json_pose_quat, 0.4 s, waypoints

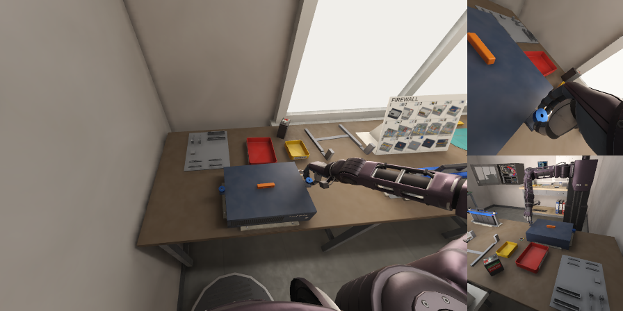R 418 -393 113, 0 0 -100, 100 9 0, 18, tips 12 22 104, 20 52 106, 5 52 105, -8 36 47, -18 35 42. Base. Head -12 48. Camera 127 -20 661, 66 -14 -74, -21 -98 0
{"arm": {"position": [0.418, -0.393, 0.113], "rotation": [0.001, 0.673, 0.740, 0.000], "gripper": 0.018, "thumb": [0.012, 0.022, 0.104], "index": [0.020, 0.052, 0.106], "middle": [0.005, 0.052, 0.105], "ring": [-0.008, 0.036, 0.047], "little": [-0.018, 0.035, 0.042]}, "base": [0.000, 0.000, 0.000], "head": [-0.211, 0.837]}

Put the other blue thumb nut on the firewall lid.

{"arm": {"position": [0.418, -0.394, 0.106], "gripper": 0.003, "thumb": [0.014, 0.036, 0.100], "index": [0.018, 0.042, 0.102], "middle": [0.005, 0.048, 0.103], "little": [-0.018, 0.034, 0.043]}}
